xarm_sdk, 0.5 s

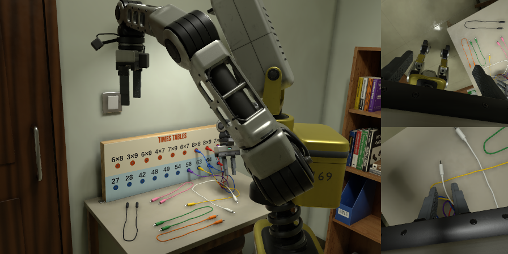R 103 -571 115, -16 32 -93, 90 43 0, 26. L 401 -43 523, 0 0 -100, 0 -100 0, 110. Base. Camera 176 805 668, 8 -97 -25, -100 -9 3
right.set_servo_cartesian([103.2, -571.1, 114.5, -179.7, -21.1, 115.4])
right.set_gripper_position(197)
left.set_servo_cartesian([401.3, -42.6, 522.9, -180.0, 0.0, 0.0])
left.set_gripper_position(850)
base.move(0.0, 0.0, 0.0)

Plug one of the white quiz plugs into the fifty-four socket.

right.set_servo_cartesian([79.4, -539.1, 66.9, -180.1, -9.6, 112.1])
left.set_servo_cartesian([401.1, -42.3, 523.0, -180.0, 0.0, 0.0])
